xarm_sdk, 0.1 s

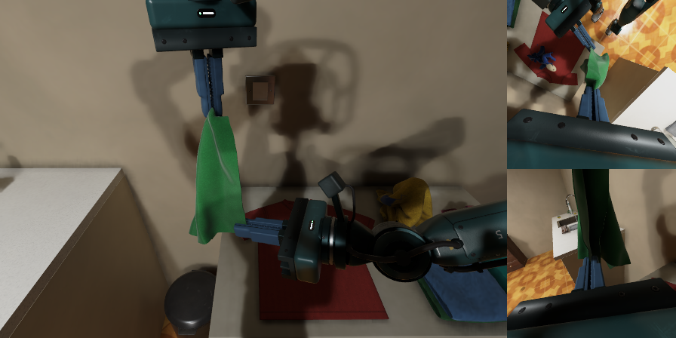R 366 44 1127, 25 95 -20, 97 -26 1, 2. L 423 91 1301, 0 1 -100, -41 91 1, 2. Base. Head 5 36. Camera 116 7 1423, 81 7 -59, 9 -100 0
right.set_servo_cartesian([365.5, 43.9, 1126.6, 177.6, -78.4, 77.4])
right.set_gripper_position(14)
left.set_servo_cartesian([423.0, 90.5, 1301.1, 179.6, 0.1, -155.5])
left.set_gripper_position(19)
base.move(0.0, 0.0, 0.0)
head.move(4.9, 36.1)

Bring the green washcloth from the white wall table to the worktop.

right.set_servo_cartesian([366.2, 38.5, 1127.0, 177.1, -76.3, 78.6])
right.set_gripper_position(23)
left.set_servo_cartesian([421.4, 92.0, 1298.1, 180.3, -0.2, -153.0])
left.set_gripper_position(25)
base.move(0.0, -0.2, 0.0)
head.move(4.8, 36.2)
